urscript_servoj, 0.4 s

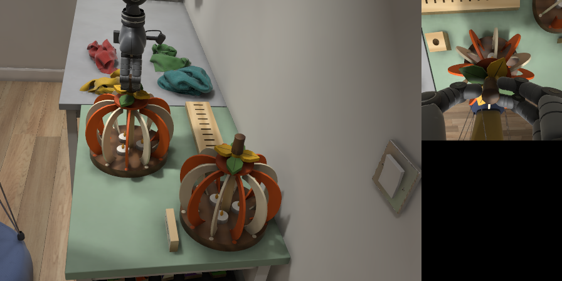R joints 125 23 -128 121 -55 16 -82, 639 -80 243, 0 0 -100, -11 -99 0, 22, tips 0 -27 159, 15 17 160, -15 17 160. Torso joints 693. Base. Camera 580 -1170 830, 23 79 -57, 97 -19 13
servoj([2.1815, 0.4083, -2.2292, 2.1166, -0.9655, 0.2788, -1.4266])
rq_move(219)
set_thumb([0.000, -0.027, 0.159])
set_index([0.015, 0.017, 0.160])
set_middle([-0.015, 0.017, 0.160])
set_torso([0.693])
set_base([0.000, 0.000, 0.0000])

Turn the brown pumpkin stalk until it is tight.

rq_move(247)
set_thumb([0.000, -0.021, 0.158])
set_index([0.015, 0.014, 0.158])
set_middle([-0.015, 0.014, 0.159])
set_base([0.000, 0.000, 0.0002])
